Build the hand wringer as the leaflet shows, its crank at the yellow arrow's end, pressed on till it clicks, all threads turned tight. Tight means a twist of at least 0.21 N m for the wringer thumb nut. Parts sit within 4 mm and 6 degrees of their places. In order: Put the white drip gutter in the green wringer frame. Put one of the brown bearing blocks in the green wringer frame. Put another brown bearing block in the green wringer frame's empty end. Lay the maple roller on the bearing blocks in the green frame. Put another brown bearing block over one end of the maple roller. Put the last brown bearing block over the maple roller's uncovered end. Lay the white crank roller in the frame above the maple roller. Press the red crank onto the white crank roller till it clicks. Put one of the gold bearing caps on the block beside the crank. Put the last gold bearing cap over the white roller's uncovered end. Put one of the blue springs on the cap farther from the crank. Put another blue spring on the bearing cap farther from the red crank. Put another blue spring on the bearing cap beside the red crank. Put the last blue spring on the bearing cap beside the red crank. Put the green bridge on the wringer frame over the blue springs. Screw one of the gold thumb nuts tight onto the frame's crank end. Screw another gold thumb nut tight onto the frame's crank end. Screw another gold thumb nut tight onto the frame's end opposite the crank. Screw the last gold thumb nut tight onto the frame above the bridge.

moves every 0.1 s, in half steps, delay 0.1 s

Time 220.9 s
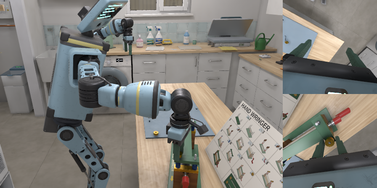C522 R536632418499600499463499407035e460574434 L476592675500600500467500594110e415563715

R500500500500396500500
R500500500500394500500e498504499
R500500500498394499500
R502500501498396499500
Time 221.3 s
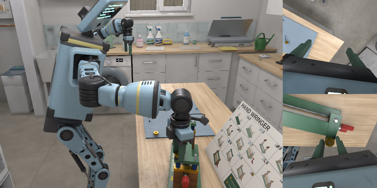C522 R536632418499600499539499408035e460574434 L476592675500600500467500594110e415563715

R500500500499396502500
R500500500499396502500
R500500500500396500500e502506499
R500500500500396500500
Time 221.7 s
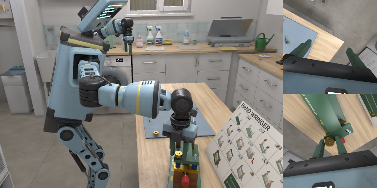C522 R536632418499600499593500462035e460574434 L476592675500600500467500594110e415563715

R500500500500394500500
R500500500500396500500
R500500500500396500500
R500500500499396502500
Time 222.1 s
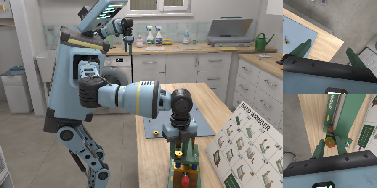C522 R536632418500600499592501538035e460574434 L476592675500600500467500594110e415563715

R500500500498398501500
R500500500498414499500e501506498
R498500499500440500483
R500500500500490500500
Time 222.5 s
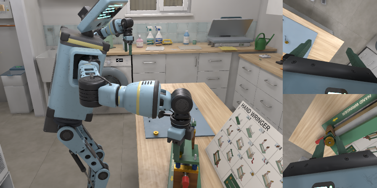C522 R536632418499600498544502590035e460574434 L476592675500600500467500594110e415563715

R500500500500538500500
R500500500500574500500
R500500500500594500500
R500500500501602498492
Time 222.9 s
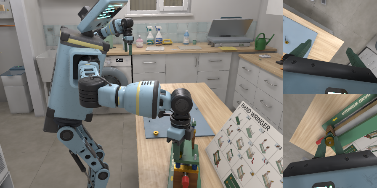C522 R536632419499600499560501580025e460574434 L476592675500600500467500594110e415563715

R500500500501604498500
R500500500502604499500e501508498
R500500500502604499500
R500500500501606498500
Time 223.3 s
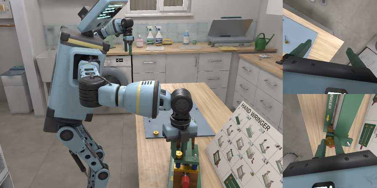C522 R536632419499600499599501516025e460575434 L476592675500600500467500594110e415563715

R500500500501606498500
R500500500501604498500
R500500500501604498500
R500500500501604498500
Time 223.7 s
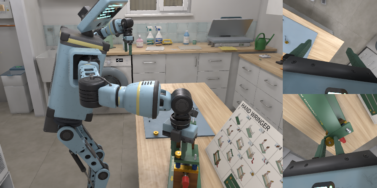C522 R536632419499600499581500442025e460574434 L476592675500600500467500594110e415563715

R500500500501604498500
R500500500501606498500e499508498
R500500500501606498500
R500500500501604498500
